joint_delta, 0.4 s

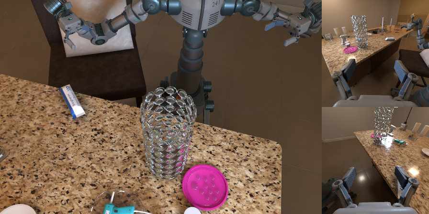R joints 12 54 57 107 -69 99 -35, 369 -488 207, 68 65 -35, 72 -69 11, 96. L joints 4 66 41 133 -54 58 -24, 368 257 261, 48 -87 -16, -88 -48 -4, 96. Torso joints 272. Base. Camera 1156 -168 884, -58 -1 -82, -2 100 0

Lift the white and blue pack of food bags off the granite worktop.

R492568435338425493417500 L500500499500500500500500 B500500500
